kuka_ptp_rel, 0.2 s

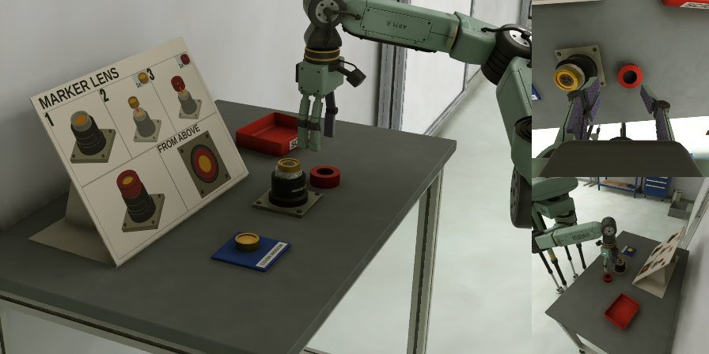R joints 64 107 -73 100 -70 103 -141, 691 -93 108, 0 0 -100, 3 -100 0, 66. Torso joints 608. Camera -95 1256 727, 51 -76 -41, -83 -56 0

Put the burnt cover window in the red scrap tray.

PTP_REL {A1 -4.28, A2 2.04, A3 0.74, A4 -1.02, A5 1.97, A6 0.50, A7 4.05}
